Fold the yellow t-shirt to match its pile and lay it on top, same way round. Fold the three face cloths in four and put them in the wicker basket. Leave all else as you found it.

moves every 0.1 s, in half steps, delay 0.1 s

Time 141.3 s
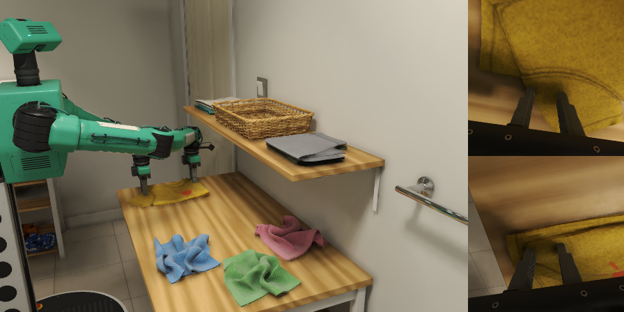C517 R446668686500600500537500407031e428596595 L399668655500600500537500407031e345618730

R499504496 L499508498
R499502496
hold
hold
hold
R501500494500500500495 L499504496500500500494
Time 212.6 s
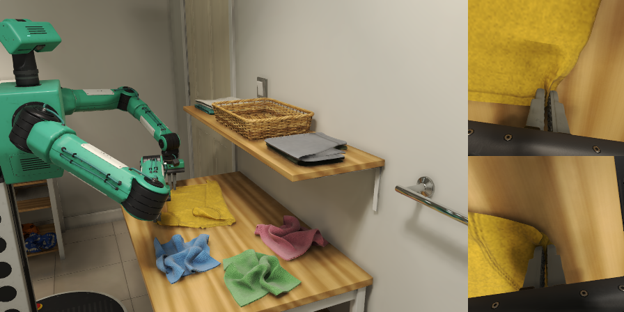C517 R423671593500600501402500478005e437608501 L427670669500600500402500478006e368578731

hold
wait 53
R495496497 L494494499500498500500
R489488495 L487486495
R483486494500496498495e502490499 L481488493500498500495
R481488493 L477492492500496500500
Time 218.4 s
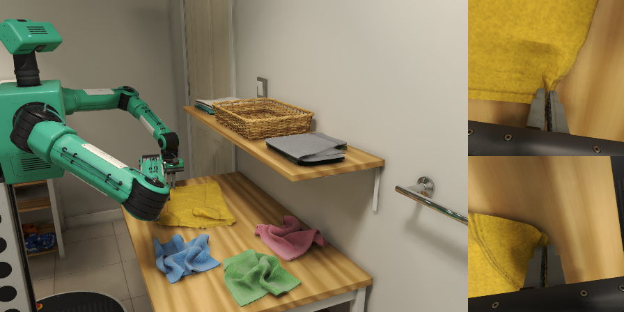C517 R422669593500600501402500478005e437608500 L426669669500600500403500477005e367578731

R479492493500496500500 L475494492500494500500
R478496490498496500500 L473496491e495494505
R478496490498494500500 L471498491500496500500
R476496490500494500500 L470498488500496500500
R474496489 L466498487500496500500
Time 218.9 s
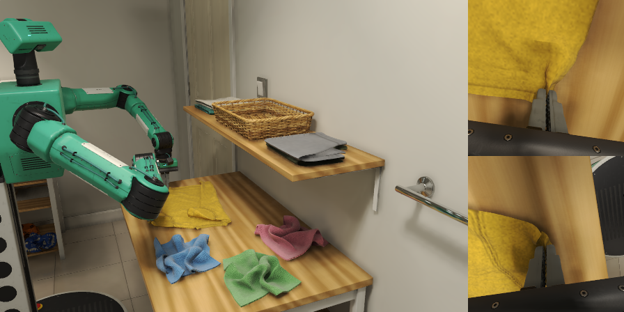C517 R417668590501600500404501473003e437607500 L419668667500600500404500473003e365576733

R472496489500496500500 L464498487500496500500
R472498489500494500500 L460498488500494500500
R470498486 L458498487
R468498486500496502500 L454498485500496500500
R467498485500496502500 L452498484500496500500e493500504
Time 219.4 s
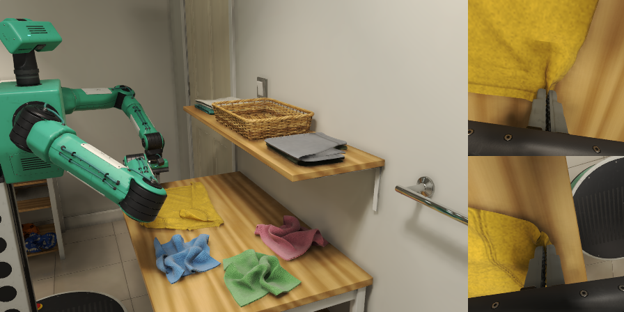C517 R409667587501600500405501470003e436608498 L409667663500600500405500470003e362577735

R465498485500494500500 L451498484500496500500
R463498483 L449498483500496500500
R463498483500496500500 L443498482500494502500
R461500482500496500500 L441500481
R457500481500494500500 L439500481500496500500
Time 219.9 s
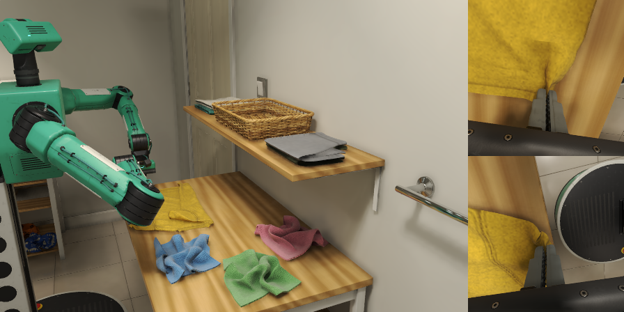C517 R400667583500600500406500466003e434609496 L396667659500600500406500465003e359578737

R459500482 L439498481500496500500
R474498489 L460498488
R489498495500498500500
L498500500
R500500500 Le504494499
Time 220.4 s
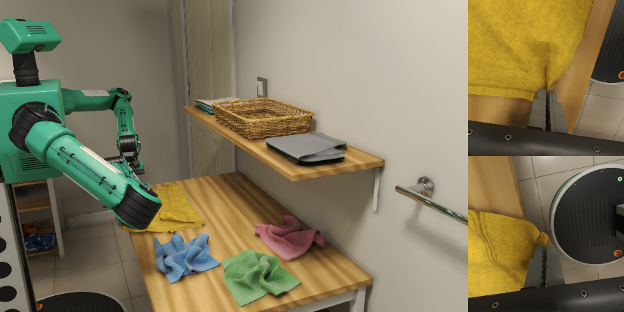C517 R394667580500600500407500463003e433611495 L386667656500600500407500464002e357580738

hold
hold
R500484500 L498494500
R501468502498500501500e515480508 L500492500500498502500
R507462504497500503500 L502490500
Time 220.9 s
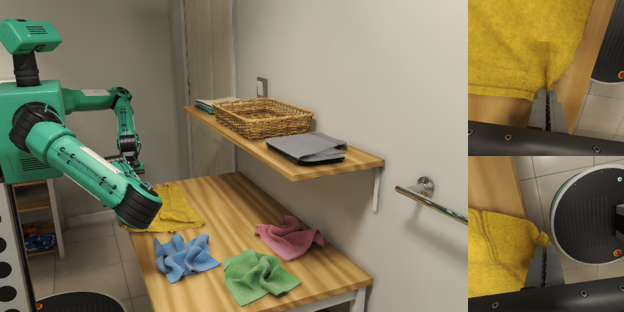C517 R394665580500600500407500463003e433611495 L386667656500600500407500464002e357580738

R511462505499500504500 L502490500497500503500
R515464506499500506500 L502490500497500505500
R518464509496500507500 L504488501496500507500
R522468510496500509500 L505490503498500510500
R526470511496500509500 L507492504498500510500
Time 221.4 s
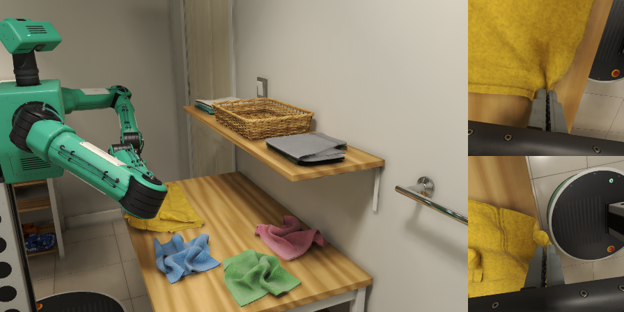C517 R398655582495600498407494463003e437605497 L387664656495600498407494463002e357578738

R530472512497500512500 L508492502495500511500
R532474514497500512500 L507492504495500511500
R535476515495500513500 L507492504495500513500
R539478516495500513500 L509494504494500515500
R541482516494500515500 L509496504494500515500
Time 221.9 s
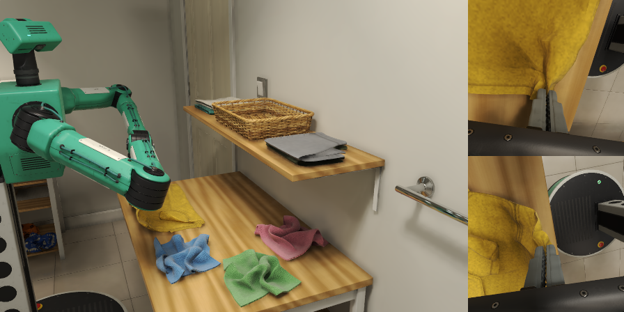C517 R407649585483598494408482464003e439600498 L390663657483598494408482464002e358576738

R541486516494500515500 L509496504494500515500
R541490516494500515500 L509494504494500515500
R543492517494500515500 L509496504494500515500
R545494517494500515500 L511498505494500515500
R545498517494500515500 L511498505492500516500
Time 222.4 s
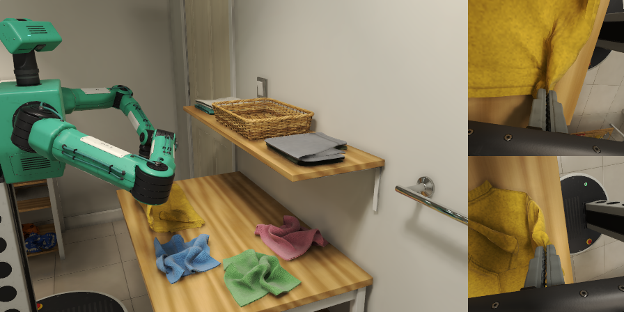C517 R419646590469594488412467465003e442598503 L393662659470595489412467465002e359577737

R543504517492500515500 L511500505494500517500e515502491
R541508516492500515500 L509500504494500515500
R541510516495500513500 L509500504495500513500
R539512516495500513500 L509502504495500513500
R536516513495500513500e508500533 L508502502495500513500
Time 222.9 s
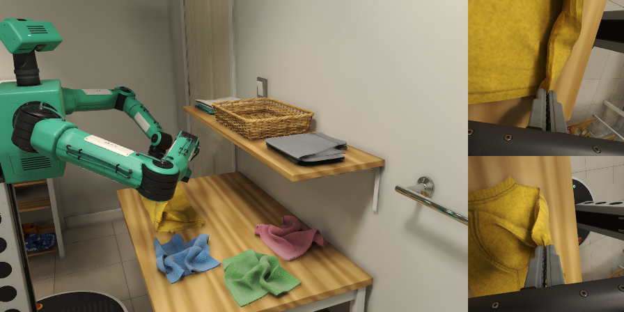C517 R431648595456588483418453467003e444598510 L396662660456588483418453468002e362579735

R534520513495500511500e512488534 L508504502495500513500
R532522512496502509500e512486534 L505504503495500511500
R528524511496502509500e508496533 L505504503495500511500
R524526510498500510500 L505506503496500509500
R520528509498500508500 L504506501498500508500
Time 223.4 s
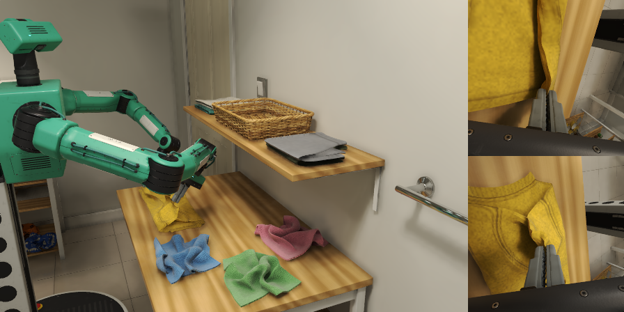C517 R440654598447582479423443470003e447597518 L398663661447582479424443470002e365582732

R517532506497500505500 L502506500499500506500
R514532503497500503500 L502508500499500506500
R508534502 L500508502
R504532501 L500506500
R500520500500500500500 L500504500
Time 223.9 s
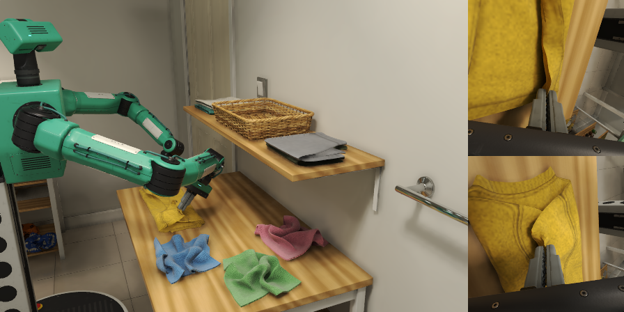C517 R444663600443579478426439471003e446601524 L399666661443579478427439471002e367584730

hold
R498498500
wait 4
R498494500
R494478499503500495500
R489460495505500487500
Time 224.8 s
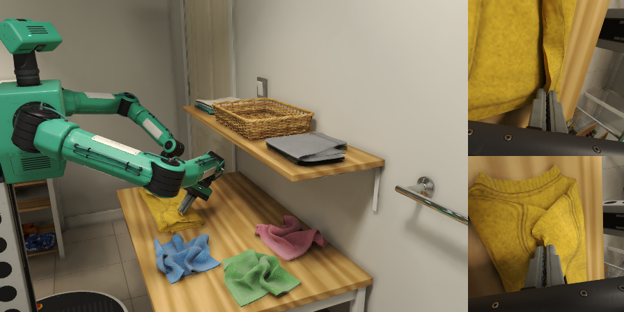C517 R444664600443579478426439471003e446602525 L399666662443579478426439471002e367585730

R484456492506500485500
R480462491506500485500
R473472491506500485500e501480471 L498498500
R469480490506500485500
R466486489505500487500
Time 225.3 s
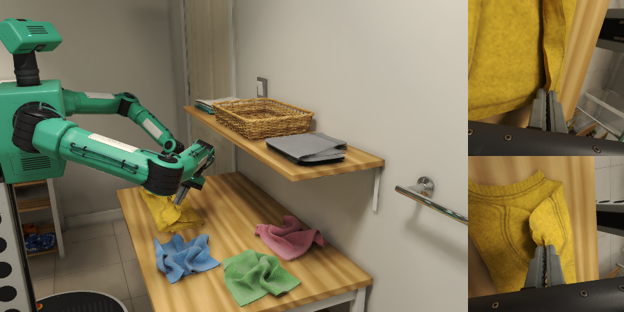C517 R440655598454587482419451468003e446597516 L399666662443579478426439471002e367585730

R466494489504500491500
R479510495500500502500
R494526499495500513500
R507536504493500521500
R513538505493500521500
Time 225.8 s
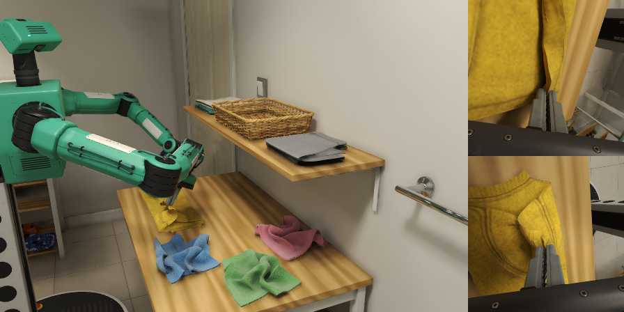C517 R434656596457588483418453468003e445598513 L399666661443579478426439471002e367585730

R519532507493500519500
R523524508492500516500
R513514505
R503504503
hold
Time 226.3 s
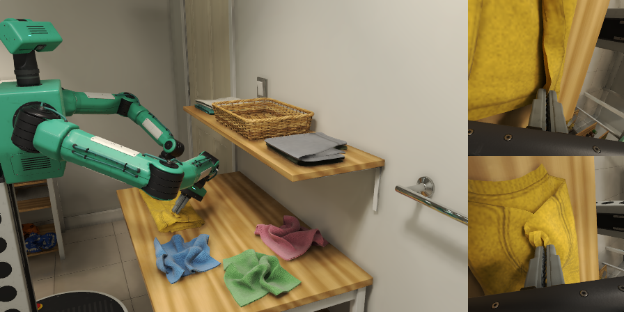C517 R439664598443579478427439471003e445603522 L399666662443579478426439471002e367585730

hold
R511498505
R523498508500500500510 L498498500500500500510
R519496507500500502508 L500496500500500500508
R507492504500500500511 L502492500500500500510
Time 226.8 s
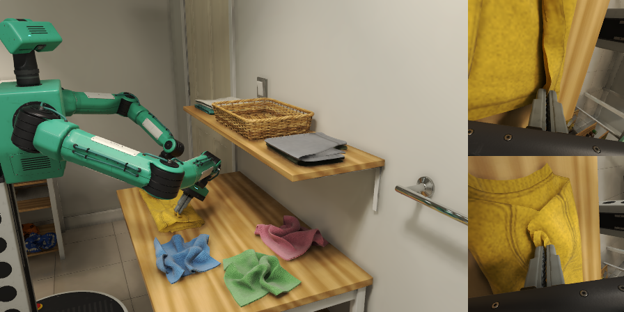C517 R441664599443579478426439471009e445603523 L399666662443579478426439471010e367585730

R503490503503500497500 L504490501500500498500
R506490501504500491508 L508490502502500492510
R509492504506500485500e505484495 L511492505506500485500
R513494505507500479500 L513494505510500478500
R513498505510500476500 L513498505510500476500
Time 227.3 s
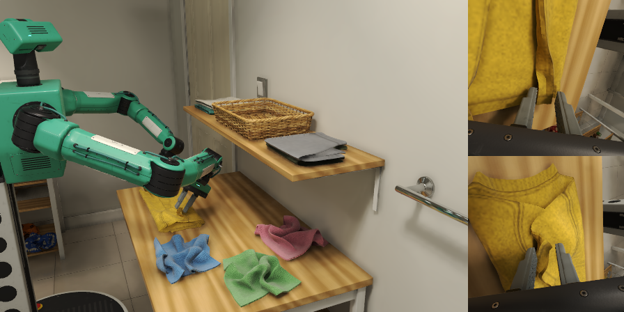C517 R444663600448583480423444470026e446601523 L401664662447583480423443470026e366583731

R512502503511500474500 L511500505510500476500e494482507
R513502505511500474500 L511502505511500474500e494480507
R513500505510498476500 L513502505509500473500e492482508
R513502505508500477500 L513502505508500477500
R513502505508500477500 L513502505509500480500
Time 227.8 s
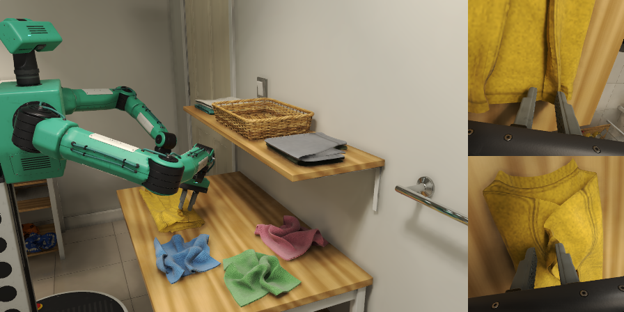C517 R448663602468594488413466465026e446597518 L405665664468594488412466466026e364578734

R513502505509500480500 L513504505509500480500
R516500504509500480500 L515502506509500480500
R523500508508500477500 L520500509508500477500
R528494511508500475504 L528494511508500475504
R526474513510500478500 L528474511510500478500
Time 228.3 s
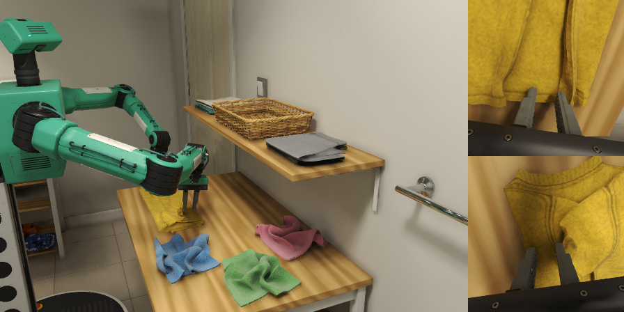C517 R453664604488599495408487464026e446596514 L410666666487599495408486464026e362575735

R520456509508500484500 L522456510508500484500
R512466503504500491500 L511464505504500491500
R502486500
hold
hold
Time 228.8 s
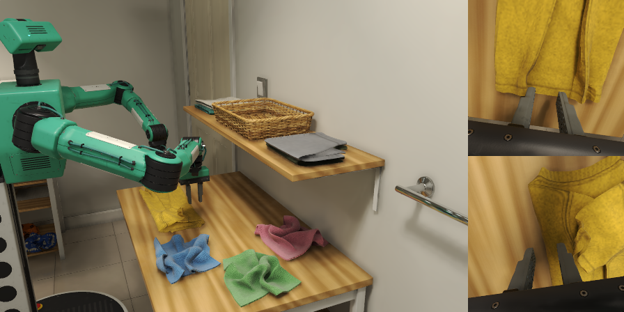C517 R457658605500600500407500463030e446593513 L415659667500600500407500463030e361571736

hold
R496494509500486500500 L487496501500486500503
R491490518500472500503 L477494502500472500504e490496506
R490488524500468500500e509488529 L472494503500468500500
R489490526500468500503 L475496502500468500500
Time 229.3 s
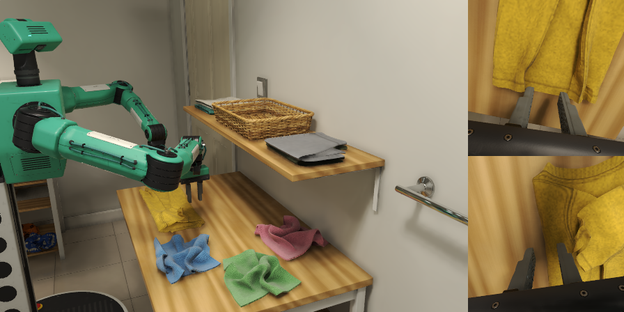C517 R457657608500600500411500454033e447593515 L412659668500600500411500454034e360571737

R488492530500468498500 L475496502500468500500
R486496532500468500500 L477496501500468500503
R485494533500468500500 L480496499500468500500
R485494533500468500500 L480498499500466500500
R485496537500468500500 L480498499500466500500
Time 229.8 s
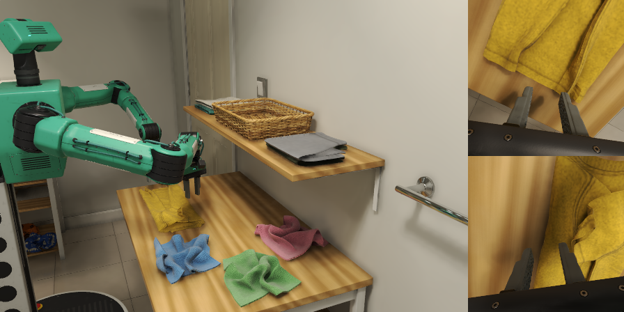C517 R454655616500600500428500430036e449591522 L407658668500600500428500430037e356571739

R484496539500468500503 L480498497500468500500
R482498541500468498500 L483498496500468500500
R482498541500468498500 L484498496500468500500
R481498543500468500500 L485498494500468500500
R481498545500466500500 L487498493500468500500e500500500
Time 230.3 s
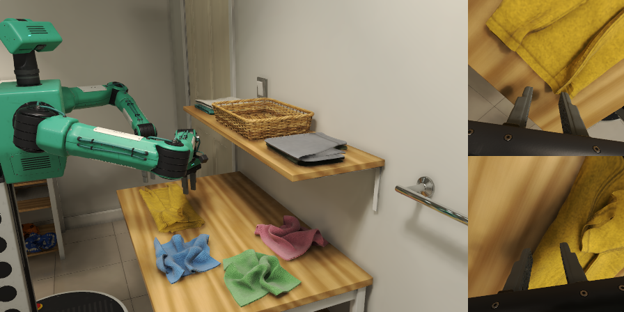C517 R450655626500600500452500412039e450591533 L402658668500600500453500412037e353573741

R480500547500468500500 L487500493500468500500
R477502550500468500500 L490500491502468500500
R476506554500468500500 L490502491502468500500
R476508556500468500500e493498560 L490504489500468500500
R473508559500468500500 L490506489500468500500
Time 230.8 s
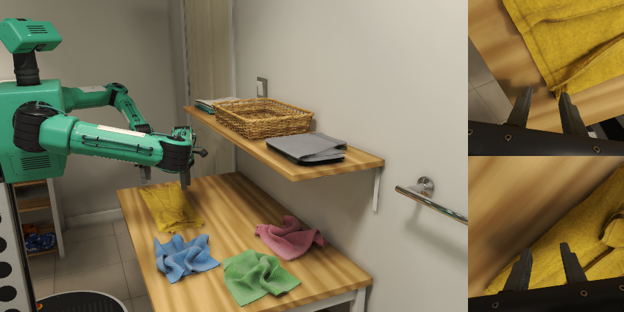C517 R444656640500600500481500402039e449591547 L399659666500600501481501402037e352575741

R472508563500468498500 L492506490500468500500
R471512565500468498500 L492506490500468500500
R471514567502468500500 L493506488500468500500
R468514570502468500500 L495508486500468500500
R468514570500468500500 L498508485500468500500e510510494
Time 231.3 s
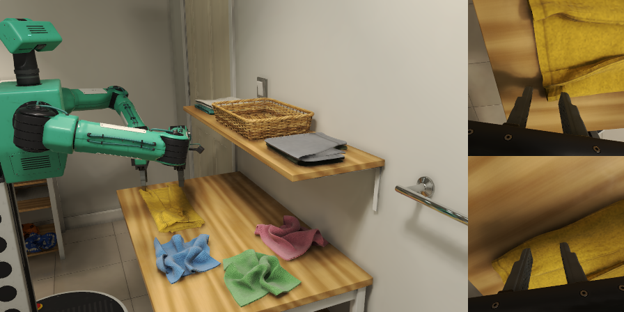C517 R437659657500600500511500401039e445592565 L397661664500600500511500401037e353578740

R467516574500468498500 L498508485500468500500
R468516570500470498500 L498508485500470500500
R479510544502480500500 L499506489500482500500
L500502494500494500500
hold
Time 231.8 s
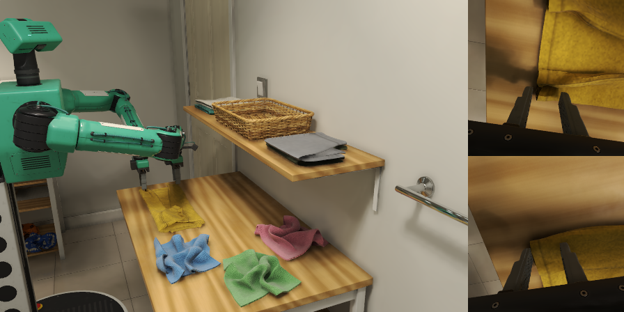C517 R429663675500600500537500407039e437594583 L397663661500600500536500407037e355582739

hold
hold
hold
R495506495 L498506491500500500503
R492516490e500504498 L498516485
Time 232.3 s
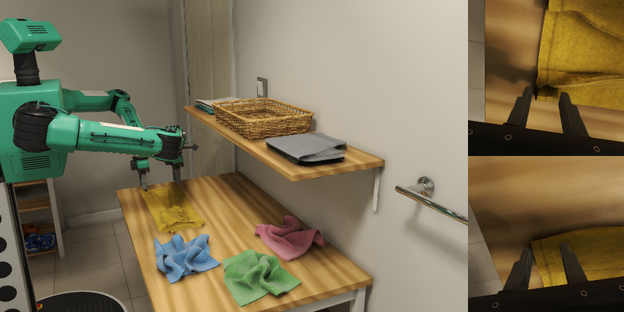C517 R429663675500600500537500407039e437594582 L397663661500600500537500407037e355582739

R493522488 L500522484
R496522491 L501522488
R498524493 L500520492
R497524495 L497518495
R497514495 L499510498
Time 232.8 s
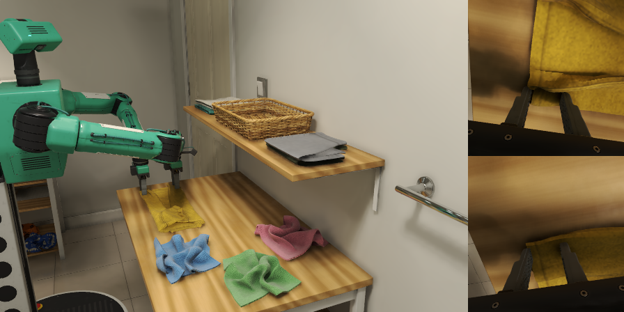C517 R428669673500600500537500407039e437597581 L397669658500600500537500407040e357586737

L499504498
hold
hold
R501506494498500500496 L499504496500500500494
R502506492498500500490 L501504494500500500490
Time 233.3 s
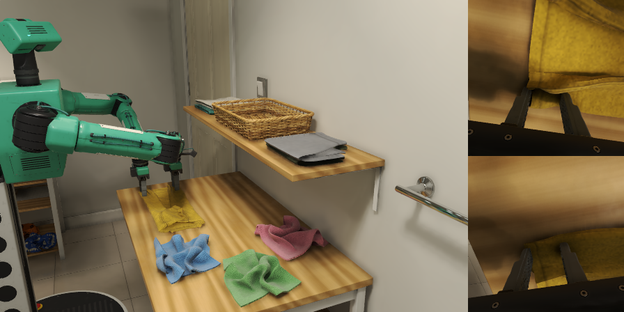C517 R428670673500600501537501407039e437597581 L397670658500600500537500407038e357586737

R502506490 L501504494
R502506490500500500494 L502504492502500500493
R503506488 L502504492
R503506488500500500494 L500504492500500502494
R503506488 L500504492
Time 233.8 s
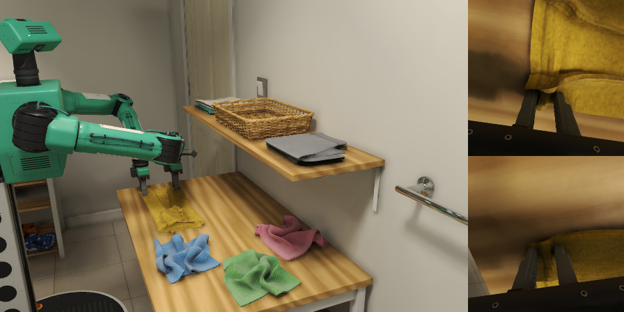C517 R428670672500600501537500407019e438597580 L398670656501600500537500407018e359587736

R502506490498500500494 L500504492500500500495
R504506491 L502504492
R502506490500500500495 L502504492500500500495
R502506490 L500504492e513496491
R502506490 L500504494e508500494
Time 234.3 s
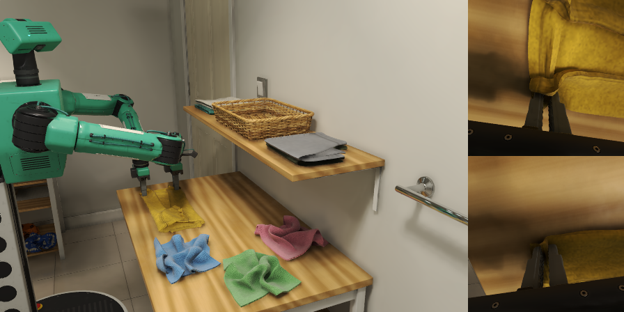C517 R429670670500600501537501407008e438597579 L398670655501600500537500407008e360587735

Le505504495
L499504496
hold
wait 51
R505496489 L502496492501500502500
R507486481502500500500 L504484484503500503500
